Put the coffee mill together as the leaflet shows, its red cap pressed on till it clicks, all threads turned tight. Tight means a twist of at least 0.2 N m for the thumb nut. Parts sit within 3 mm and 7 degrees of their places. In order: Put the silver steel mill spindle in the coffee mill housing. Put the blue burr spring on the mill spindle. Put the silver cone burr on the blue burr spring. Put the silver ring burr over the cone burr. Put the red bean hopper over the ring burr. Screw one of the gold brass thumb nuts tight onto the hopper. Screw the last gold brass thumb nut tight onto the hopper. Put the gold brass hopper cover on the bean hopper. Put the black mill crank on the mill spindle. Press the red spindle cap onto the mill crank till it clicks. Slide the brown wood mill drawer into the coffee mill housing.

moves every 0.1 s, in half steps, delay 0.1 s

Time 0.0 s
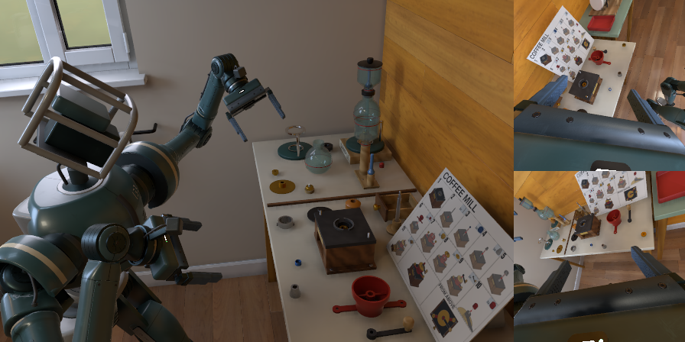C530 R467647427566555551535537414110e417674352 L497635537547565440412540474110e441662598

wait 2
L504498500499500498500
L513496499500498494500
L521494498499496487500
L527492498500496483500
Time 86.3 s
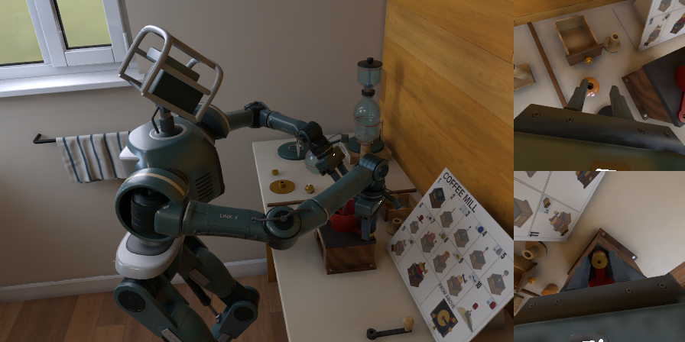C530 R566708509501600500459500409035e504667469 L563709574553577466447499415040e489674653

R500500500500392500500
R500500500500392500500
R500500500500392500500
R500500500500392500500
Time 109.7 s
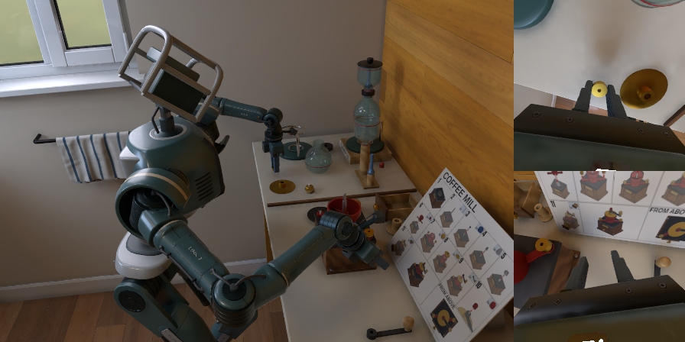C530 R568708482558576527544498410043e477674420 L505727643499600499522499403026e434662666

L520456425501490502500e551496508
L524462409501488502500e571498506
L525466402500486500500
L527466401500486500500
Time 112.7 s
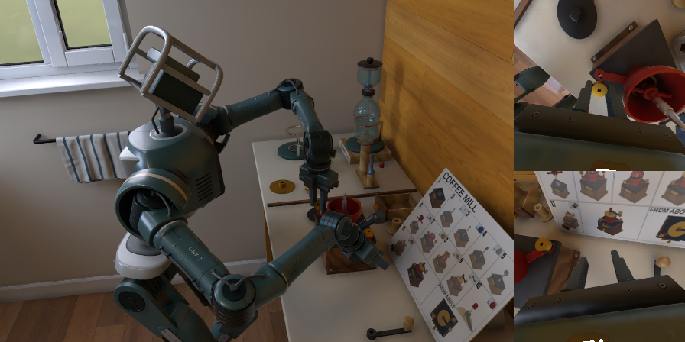C530 R568708482558576527544498410043e477675420 L533703539499600501567501426026e520639612

L508510510
L504506505
hold
hold
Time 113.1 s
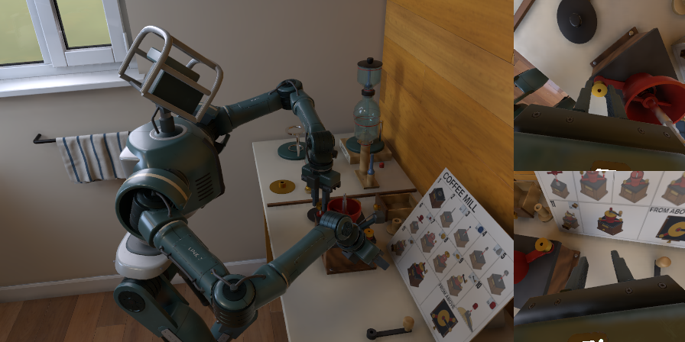C530 R568708482558577527544498410043e477675420 L535704540499600500568501427026e520640613

L500500500
L502504499
L502510499
L500512500
L500512500
L500510500
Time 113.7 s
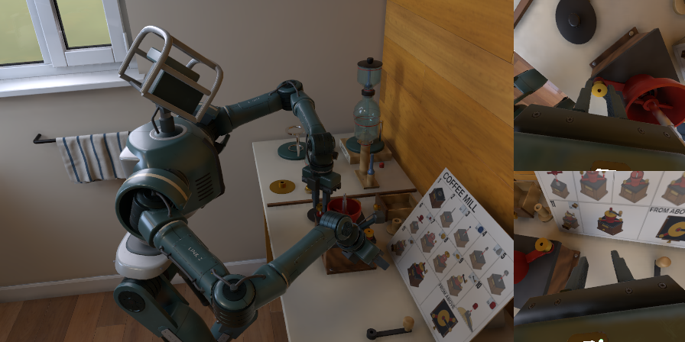C530 R568708482558577527544498410043e477675420 L535706540499600501568501427026e520641613

L500512500
hold
L500500500
hold
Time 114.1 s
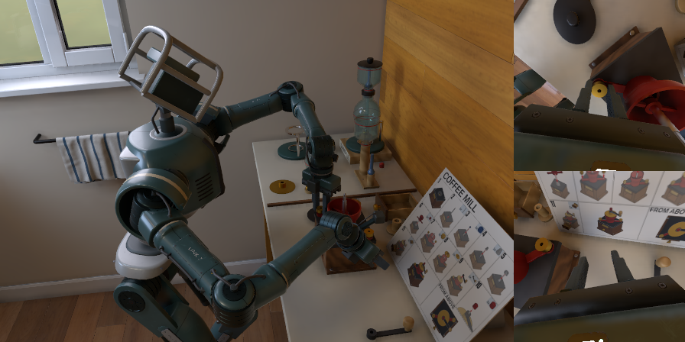C530 R568708482558577527544498410043e477675420 L535707540499600500568501427025e520642613

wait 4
L498500501500508500500
L499500503500544500500
L499500503501582502500
L499500503501602502500
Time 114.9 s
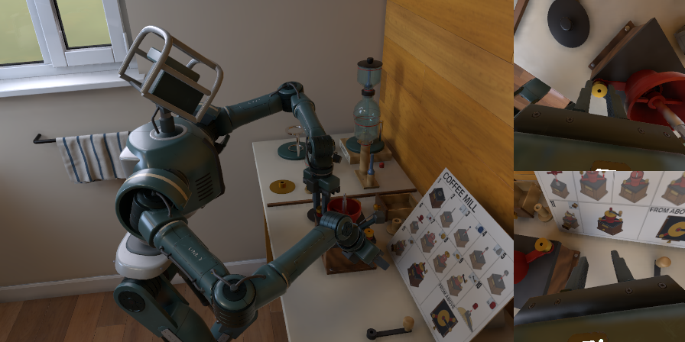C530 R568708482558577527544498410043e477675420 L535707540499600500551501414025e520642613

L499500503500608500500
L499500503500608500500
L499500503501606502500
L499500503501606502500e500500500
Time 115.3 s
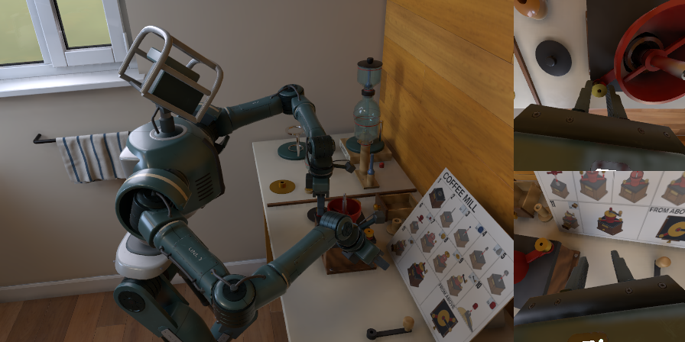C530 R568708482558577527544498410043e477675420 L535707540499600500476500403025e521644613

L499500503500608500500
L499500503500608500500
L499500503500606500500
L499500503500606500500
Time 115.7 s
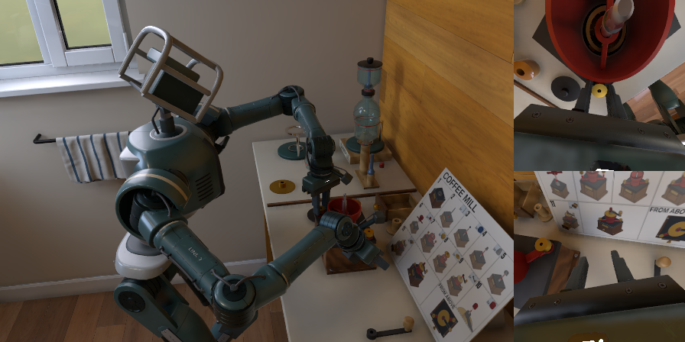C530 R568708482558577527544498410043e477675420 L535708540499600500414500448025e521645613

L500500504501608502500
L500500504501608502500
L500500504501608502500e500504504
L500500504501608502500
